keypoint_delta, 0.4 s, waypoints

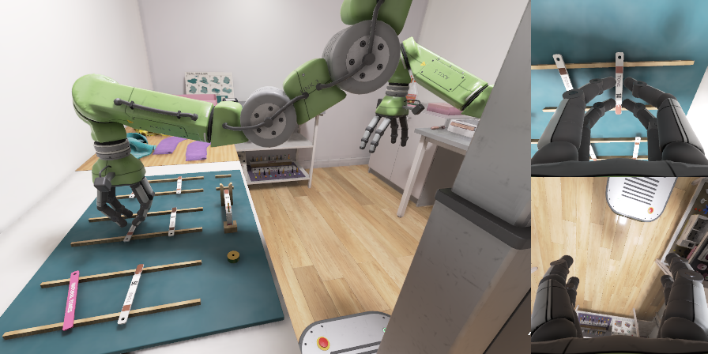R 386 234 738, 0 100 0, -89 0 -46, 126, tips 18 -74 147, 18 74 147, -18 74 147, -18 -74 147. L -299 325 451, 0 100 0, -99 0 -16, 10, tips 18 13 147, 18 -13 147, -18 -13 146, -18 13 147. Base. Camera 370, 1 44 90, 100 -2 0

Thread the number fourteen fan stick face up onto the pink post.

R499500500 L500514500496499500505499502i500500500m500500500r500501500 B500500500
